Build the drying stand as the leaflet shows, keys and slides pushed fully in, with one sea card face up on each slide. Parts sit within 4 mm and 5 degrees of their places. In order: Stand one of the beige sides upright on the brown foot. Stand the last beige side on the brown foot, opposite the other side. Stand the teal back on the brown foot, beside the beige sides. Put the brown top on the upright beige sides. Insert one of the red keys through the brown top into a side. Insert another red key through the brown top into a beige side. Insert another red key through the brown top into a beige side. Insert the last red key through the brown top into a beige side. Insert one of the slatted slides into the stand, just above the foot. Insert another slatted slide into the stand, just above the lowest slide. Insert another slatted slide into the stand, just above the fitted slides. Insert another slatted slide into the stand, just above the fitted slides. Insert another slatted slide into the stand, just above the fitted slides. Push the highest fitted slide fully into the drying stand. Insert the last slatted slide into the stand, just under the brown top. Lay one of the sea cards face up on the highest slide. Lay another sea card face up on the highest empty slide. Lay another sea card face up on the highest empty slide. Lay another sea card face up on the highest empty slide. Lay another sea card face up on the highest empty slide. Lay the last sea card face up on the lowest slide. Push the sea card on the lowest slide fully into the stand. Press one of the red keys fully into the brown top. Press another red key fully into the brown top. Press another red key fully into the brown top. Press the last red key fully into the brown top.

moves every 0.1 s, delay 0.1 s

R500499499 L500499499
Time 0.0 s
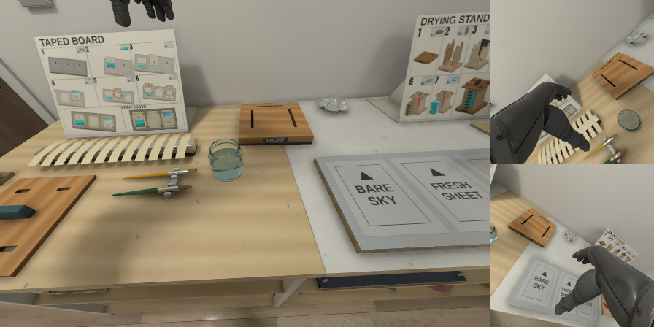C545 R565502292500600500510500599096t515488623i521606624m504606625r487607622l472604602e613504235 L464503331500600500490500401096t515512623i521394624m504394625r487393622l472396602e410503271 E507524

E491500
E467500
R499499499 E433500
E399501
E375501
E363501
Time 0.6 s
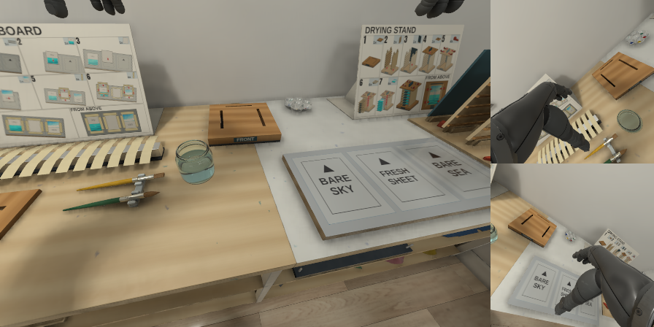C545 R546502306500600500484500599096t515488623i521606624m504606625r487607622l472604602e606504264 L439503318500600500516500401096t515512623i521394624m504394625r487393622l472396602e402503246 E491524

E368501
E388501
E422501
hold
hold
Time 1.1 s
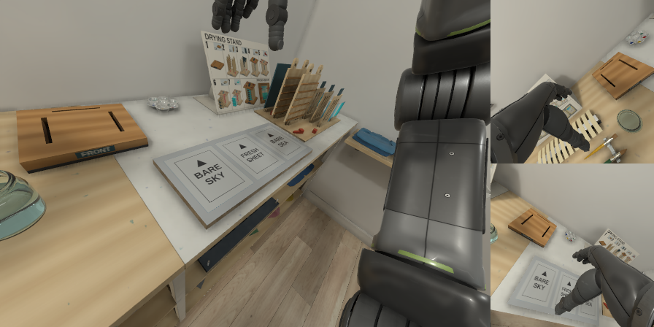C539 R498503318500600500435500576096t515488623i521606624m504606625r487607622l472604602e572506313 L400505272500600500565500424096t515512623i521394624m504394625r487393622l472396602e406505192 E458524

hold
hold
hold
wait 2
R501497498 L501497498
R502494498e498498501 L501493497e499499503
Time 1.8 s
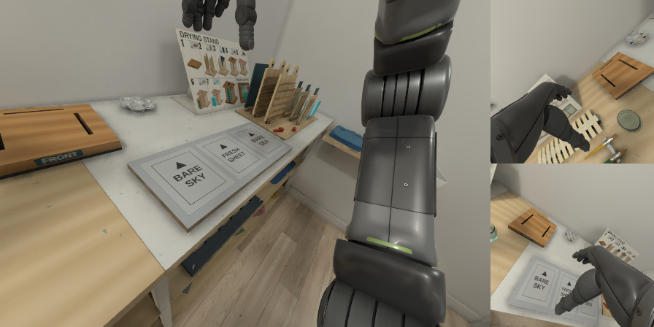C538 R492504317500600500430500572096t515488623i521606624m504606625r487607622l472604602e566506318 L398505265500600500570500428096t515512623i521394624m504394625r487393622l472396602e409505186 E454524

R502489497e497495502 L502488497e499497504
R502484497501500501500e498490501 L503484497501500501500e500492504
R502481497e499485500 L503481497e501488503
R502478498e500481498 L502478498e503483503
R502475498e500478497 L501475499e506480504
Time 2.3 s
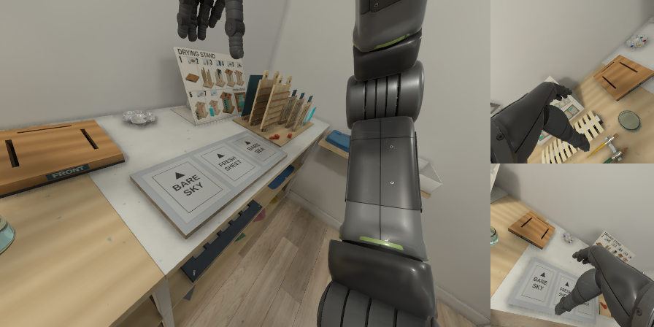C536 R487506321499600501429499571096t515488623i521606624m504606625r487607622l472604602e560510323 L394507268499600501571501429096t515512623i521394624m504394625r487393622l472396602e405510191 E454524

R501472499e498477496 L500473499e507479505
R500472499e499476495 L500472499e508478504
R500473499e500476495 L501473499e507478503
R500477499e502477495 L501476499e506479501
R500476499e502476495 L501475499e507478501
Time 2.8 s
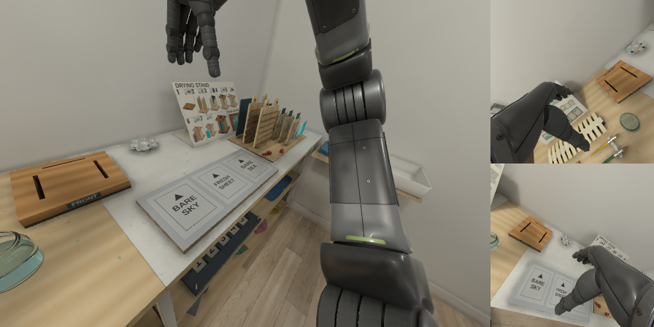C533 R478509329499600500428499570096t515488623i521606624m504606625r487607622l472604602e551514329 L386510275499600500571501430096t515512623i521394624m504394625r487393622l472396602e402515200 E454524

R501476499e502477495 L500477499e507479501
R500478499e502479496 L500479500e506480501
R500478500e502478496 L499478500e506480501
R500477499e502477496 L500476499e506478501
R500475499e502476495 L501476499e507478501
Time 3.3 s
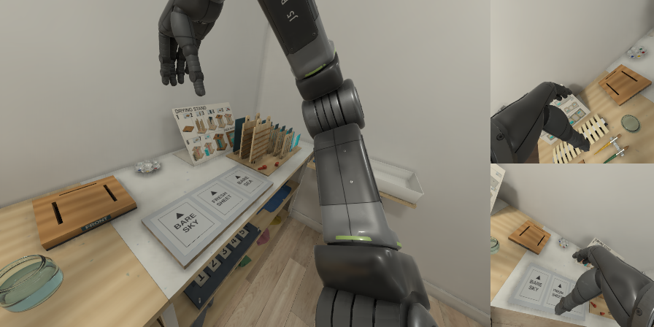C530 R471513336499600500428499570096t515488623i521606624m504606625r487607622l472604602e545517333 L378514281499600500572501430096t515512623i521394624m504394625r487393622l472396602e399519206 E454524

R500475499e501477495 L501476499e507478501
R500477499e501478496 L500478499e506479502
R500477500e501478496 L499477499e506479502
R500478500e501479497 L500478500e506480502
R500479499e501479497 L500479500e505480501
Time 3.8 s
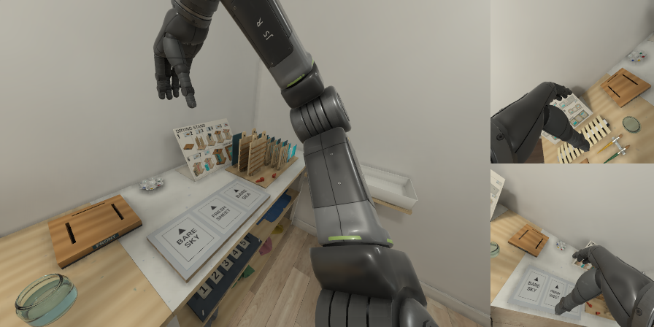C528 R465514341500600500428499569096t515488623i521606624m504606625r487607622l472604602e540520337 L373516286499600500572501431096t515512623i521394624m504394625r487393622l472396602e396522211 E454524

R500478499e501479497 L500478499e505479501
R500477499e500478497 L499477499e505479502
R500477499e500478497 L500477499e505479503
R500477499e500478497 L500478500e505479503
R500479500e500479498 L500480499e504481502
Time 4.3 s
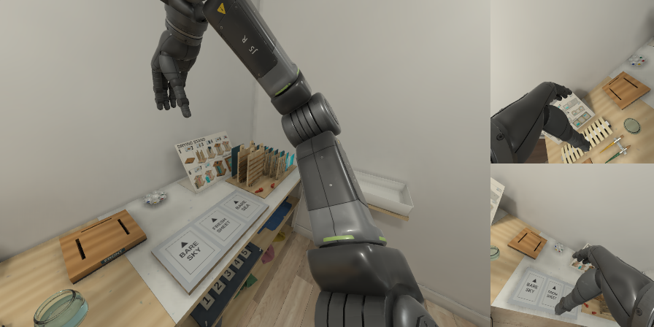C527 R461516345499600500428499569096t515488623i521606624m504606625r487607622l472604602e536522339 L368518290499600500572501431096t515512623i521394624m504394625r487393622l472396602e395524216 E454524

R500479499e499480498 L500479499500500500500e504481502
R500480499e499480498 L500480499e503482503
R500479499500500500500e499480498 L500479499e504481504
R500480499e499481499 L500480499e503482503
R500480499e499481499 L500480499500500500500e502482503
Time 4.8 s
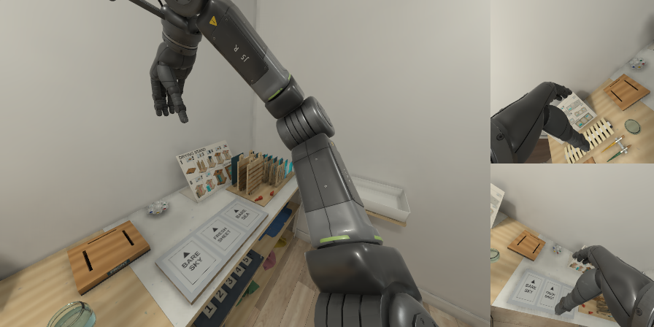C526 R458517348500600500428500569096t515488623i521606624m504606625r487607622l472604602e533522340 L365519292500600500572500431096t515512623i521394624m504394625r487393622l472396602e395526220 E454524

R500479499500500500500e499480499 L500480499e502482503
R500480499e498481499 L500480499e502482504
R500480499e498482500 L500480499e502483504
R500482499e499483501 L501483499e500485504
R500485499e500485502 L501486499e498488503
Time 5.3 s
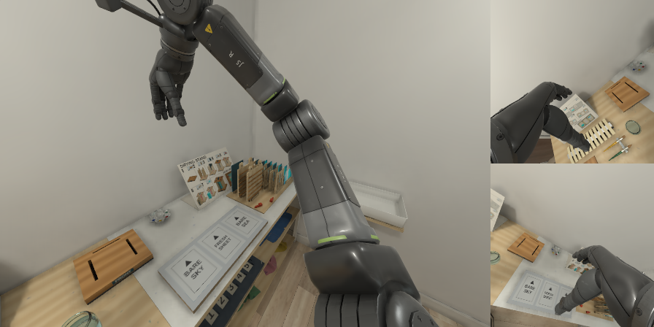C525 R456518349500600500428500569096t515488623i521606624m504606625r487607622l472604602e531523341 L364520294500600500572500431096t515512623i521394624m504394625r487393622l472396602e394527223 E454524

R501489499e500489503 L501490499e498493504
R501494499e499495502 L500494498e498497504
Le500500504
hold
hold
